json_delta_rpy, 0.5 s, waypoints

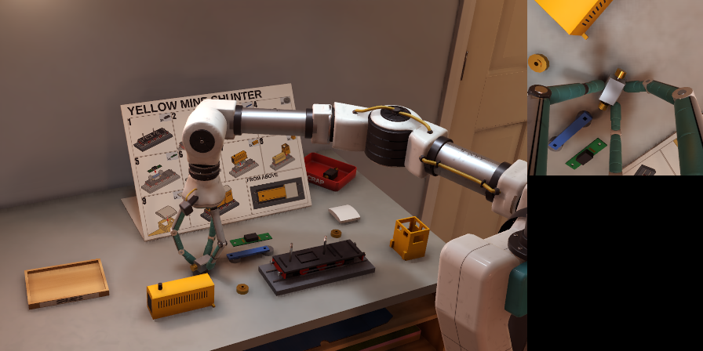R 616 194 20, 0 0 -100, 99 12 0, 28, tips 0 -23 200, 16 10 199, -17 11 199. Camera -419 768 878, 72 -50 -48, -54 -84 5

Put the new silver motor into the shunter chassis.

{"arm": {"position": {"x": -48.8, "y": -75.6, "z": 60.0}, "rotation": {"roll": -0.2, "pitch": 0.1, "yaw": -7.2}, "grip": 0.07, "thumb": {"thumb_x": 0.0, "thumb_y": 5.9, "thumb_z": -1.4}, "index": {"index_x": -0.1, "index_y": -2.0, "index_z": -0.3}, "middle": {"middle_x": 3.5, "middle_y": -7.0, "middle_z": -2.0}}}
